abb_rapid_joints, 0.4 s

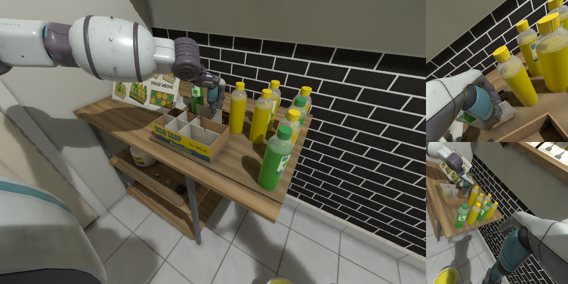R joints 127 58 -51 126 95 -90 30, 576 -158 343, 0 0 -100, 77 64 0, 119, tips 21 -14 152, 30 130 154, 6 130 155. L joints -5 104 36 118 61 -54 59, 718 445 100, 7 3 -100, -99 -15 -8, 0, tips 21 -49 153, 29 -68 154, 6 -68 155. Torso joints 274. Base. Camera 244 55 451, 58 49 -65, 65 -76 0
T_ROB_R: MoveAbsJ [126.6,57.7,-50.6,126.2,95.5,-89.5,30.2], vmax, fine, tool0;
T_ROB_R: g_MoveTo 119.0;
T_ROB_R: Set_thumb [21.3,-13.6,151.9];
T_ROB_R: Set_index [29.9,129.6,153.6];
T_ROB_R: Set_middle [5.8,130.3,154.5];
T_ROB_L: MoveAbsJ [-4.7,103.7,36.5,118.0,61.1,-54.4,58.7], vmax, fine, tool0;
T_ROB_L: g_MoveTo 0.0;
T_ROB_L: Set_thumb [21.4,-49.0,153.4];
T_ROB_L: Set_index [29.3,-67.9,154.2];
T_ROB_L: Set_middle [6.0,-67.9,155.2];
Set_torso [274.2];
Set_base [0.0,0.0,0.0];

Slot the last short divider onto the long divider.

T_ROB_R: Set_thumb [21.2,-13.5,151.9];
T_ROB_R: Set_index [30.0,129.5,153.6];
T_ROB_R: Set_middle [5.7,130.2,154.5];
T_ROB_L: MoveAbsJ [2.2,100.4,38.0,117.0,75.6,-54.0,35.5], vmax, fine, tool0;
T_ROB_L: Set_thumb [22.4,-58.2,150.7];
T_ROB_L: Set_index [29.1,-62.7,152.4];
T_ROB_L: Set_middle [6.4,-63.2,153.1];
Set_base [0.2,0.0,0.0];
